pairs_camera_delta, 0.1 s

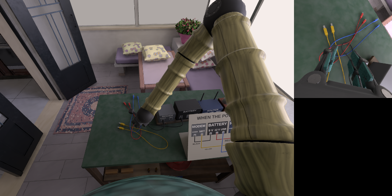R -58 155 882, -22 32 92, 73 -57 37, 42. Base. Head -12 45. Camera 850, 0 -71 -71

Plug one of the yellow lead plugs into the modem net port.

position x=-34 y=-5 z=+9 rotation rx=-4.5 ry=-1.8 rz=-9.5 grip=-1 | base forward=+0 left=+0 turn_left=+0.0
